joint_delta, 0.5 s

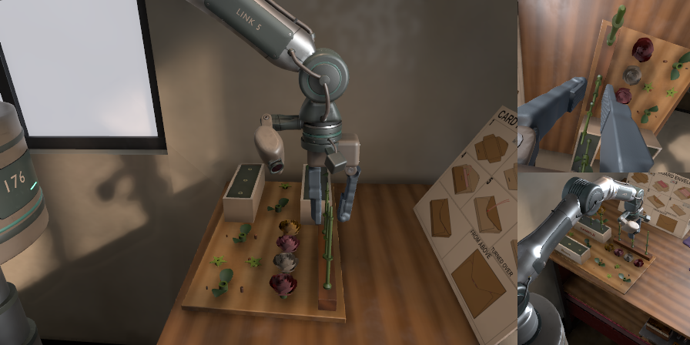R joints 8 71 57 0 51 -87, 750 -99 951, 2 -1 -100, -98 18 -2, 28. Torso joints 377. Base. Camera 630 -675 1302, 2 91 -41, 100 -3 -4

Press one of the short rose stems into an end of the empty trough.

R500549452500497500500 B500500500
